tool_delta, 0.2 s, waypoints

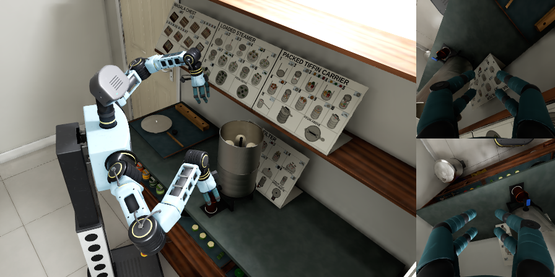R 56 984 876, 28 96 10, -33 0 94, 30, tips 19 -23 131, 19 23 131, -19 23 131, -19 -23 131. L 16 863 1415, 28 96 -6, 21 0 98, 35, tips 19 26 131, 19 -25 131, -19 -25 131, -19 26 131. Base. Camera 1317, 3 62 78, 100 -5 0

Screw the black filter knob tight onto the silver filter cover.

R500500500500500500499t499499500i500501500m500500500r500500500 L542531537497505488500i500500500m500500500r500500500 B500500500
